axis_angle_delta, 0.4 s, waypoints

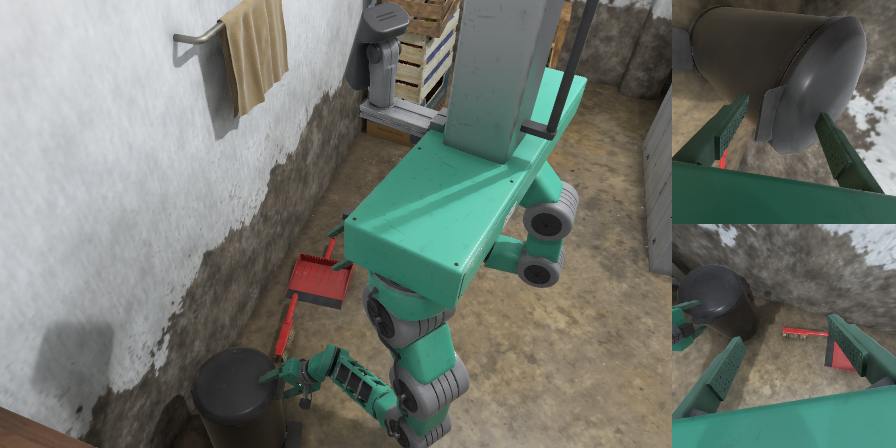R 393 -118 629, 62 36 -69, 64 -75 19, 104. L 378 222 364, 64 33 -70, 62 32 72, 83. Base. Camera -205 741 1758, 41 -59 -70, -83 -56 -1

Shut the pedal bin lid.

left position: -1.9 -1.0 2.9; rotation: 0.32 0.95 0.00 0.1; gripper: 10.4
base: 0.0 0.0 0.0
